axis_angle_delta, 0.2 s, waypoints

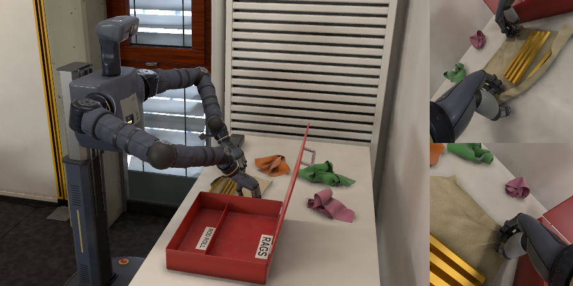R 589 24 815, 2 2 -100, 97 22 2, 13, tips 15 32 124, 21 60 124, 4 61 125, -12 59 122, -28 60 109. L 455 237 818, 2 -1 -100, -91 41 -2, 44, tips 15 -18 125, 21 -76 126, 4 -76 125, -13 -77 122, -28 -80 109. Base. Camera 1031 -1624 1747, -31 87 -38, 94 33 0

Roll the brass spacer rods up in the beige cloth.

right position: 0.2 -0.2 -0.4; rotation: -0.67 -0.63 -0.38 0.2; gripper: 0.0; thumb: 0.1 1.2 -0.4; index: 0.0 -0.5 -0.1; middle: 0.0 -0.3 0.0; ring: 0.0 -0.1 0.0; little: 0.0 -0.1 0.0
left position: 0.1 0.0 -0.2; rotation: -0.18 0.96 0.20 0.1; gripper: 4.4; thumb: 0.0 0.1 0.0; index: 0.0 0.0 0.0; middle: 0.0 0.0 0.0; ring: 0.0 -0.1 0.0; little: 0.0 -0.1 0.0
base: 0.0 0.0 0.0
